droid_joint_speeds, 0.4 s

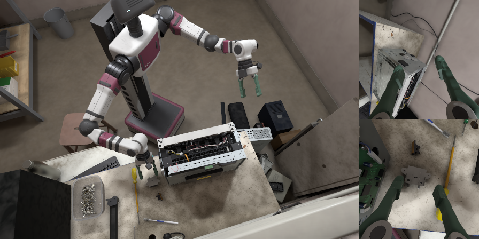R joints -7 75 103 -138 70 63, 380 -517 62, 38 -44 -82, -73 -68 3, 64. L joints 72 14 55 -136 77 99, 667 4 321, 57 -56 -60, 75 5 66, 66. Torso joints 685. Camera 669 -622 1216, -23 36 -90, 87 48 -3

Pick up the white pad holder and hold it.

[0.05, -0.12, -0.18, -0.01, -0.11, -0.19, 0.36, 0.00, 0.00, 0.00, 0.00, 0.00, 0.00, 0.34, 0.000]
